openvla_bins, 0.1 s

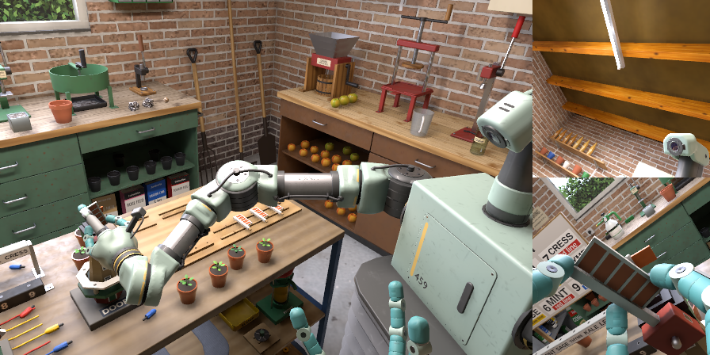R -387 105 862, -68 -40 62, 22 69 69, 52, tips 0 -49 148, 29 18 148, -17 5 147. L 118 155 438, -16 -99 6, 32 -11 -94, 142, tips 0 82 147, 71 -41 147, -71 -41 147. Base. Camera 813, 5 -88 -48

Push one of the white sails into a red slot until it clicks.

128 128 128 128 128 128 66 128 128 128 128 128 128 128 128 128 128 128 128 128 128 128 255 128 128 128 128 128 128 128 128 128 128 128 128
